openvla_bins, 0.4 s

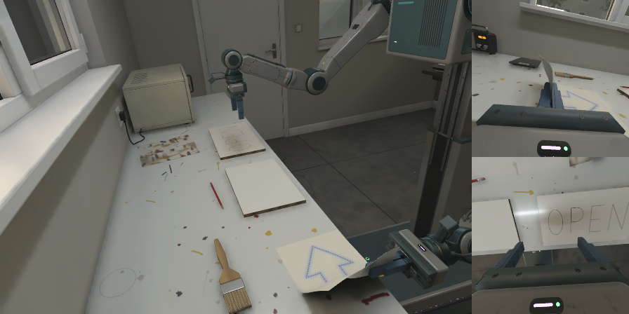R 7 -186 1200, 11 88 46, -22 -42 88, 110. L 279 228 595, -97 21 -15, -24 -49 84, 2. Camera 565, -11 -88 -45

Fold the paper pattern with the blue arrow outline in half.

128 128 128 128 128 128 255 125 126 130 107 134 125 0
